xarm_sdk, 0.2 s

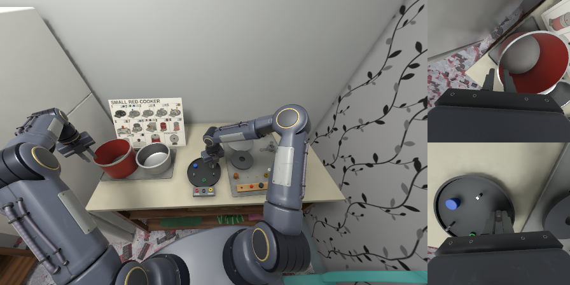R 482 -125 837, 0 0 -100, 18 -98 0, 14. L 579 438 965, -1 0 -100, 55 -83 0, 18. Base. Head -14 47. Camera 51 -19 1504, 66 -17 -74, -25 -97 0
right.set_servo_cartesian([482.4, -124.9, 836.7, 179.9, 0.1, 10.3])
right.set_gripper_position(111)
left.set_servo_cartesian([578.8, 437.9, 964.9, -179.8, 0.4, 33.7])
left.set_gripper_position(142)
base.move(0.0, 0.0, 0.0)
head.move(-14.4, 47.3)

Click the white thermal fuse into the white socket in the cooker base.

right.set_servo_cartesian([482.8, -124.2, 837.8, 179.9, 0.1, 10.3])
right.set_gripper_position(3)
left.set_servo_cartesian([578.6, 438.0, 965.1, -179.8, 0.4, 33.7])
base.move(0.0, 0.1, 0.0)
